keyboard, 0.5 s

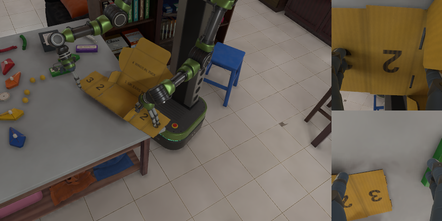R -432 1080 1078, -6 100 6, -74 -8 67, 126, tips 0 -75 145, 12 73 147, -12 73 146. L -5 1119 869, 0 100 -1, -78 0 63, 126, tips 0 75 146, 12 -74 146, -12 -75 146. Base. Camera 1886, 7 77 63, 100 -9 0

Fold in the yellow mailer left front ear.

R> d16 f3 s23 L> thumb 0 0 -1 middle 0 0 1
